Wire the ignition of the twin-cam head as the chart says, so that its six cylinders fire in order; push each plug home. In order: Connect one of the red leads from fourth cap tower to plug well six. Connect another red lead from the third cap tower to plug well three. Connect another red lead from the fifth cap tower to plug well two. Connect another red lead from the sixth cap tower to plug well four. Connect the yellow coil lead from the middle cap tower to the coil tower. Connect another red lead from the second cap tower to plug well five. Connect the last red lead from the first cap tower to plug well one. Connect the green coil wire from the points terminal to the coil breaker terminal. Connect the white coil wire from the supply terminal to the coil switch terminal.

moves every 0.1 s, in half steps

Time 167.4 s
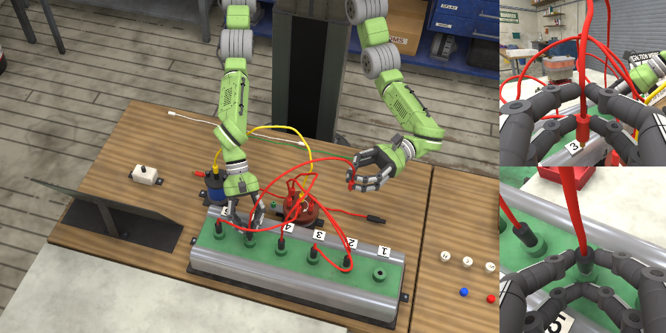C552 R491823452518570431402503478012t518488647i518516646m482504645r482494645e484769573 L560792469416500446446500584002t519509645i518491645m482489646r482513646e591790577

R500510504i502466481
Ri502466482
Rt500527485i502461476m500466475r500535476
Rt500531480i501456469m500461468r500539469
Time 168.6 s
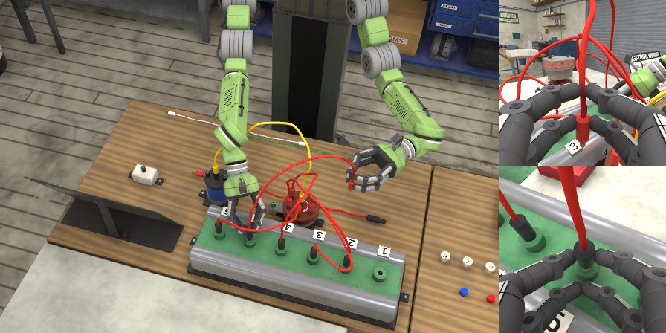C552 R491826453518570431402503478015t519487646i518518646m482506646r482492646e484771573 L560792469416500446446500584002t519509645i518490645m482489646r482513646e591790577

Rt500499500i500501500m500501499r500499499
R500498504t500498500i500502499m500501499r500499499
Rt500493500i500507500m500511500r500491500
Rm500512501r500490501
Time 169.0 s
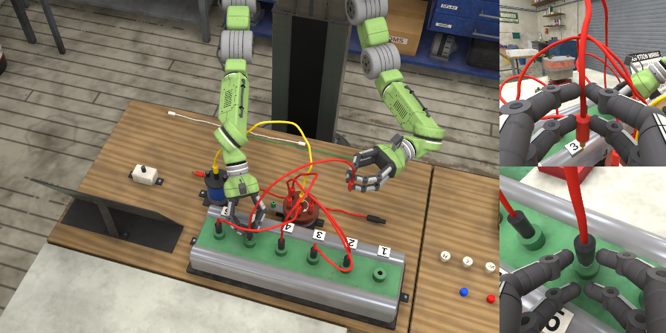C552 R491826453518570431402503478020t519484646i518520646m482508645r482490645e484771574 L560792469416500446446500584002t519509645i518490645m482489646r482513646e591790577

Rt500496500i500504501m500511501r500491501
Ri500500501
R498492501i500498500
R499478498i500496500r500499500
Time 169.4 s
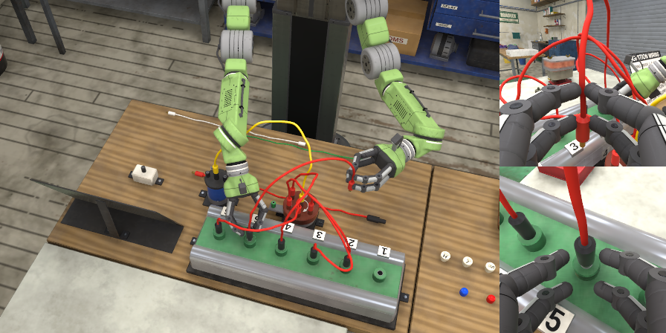C552 R491825453518570431402503478027t519480646i518523647m482519646r482481646e484771574 L560792469416500446446500584002t519508645i518490645m482489646r482513646e591790577

R498468496i500496500
R499464498
R498470501
R499486503
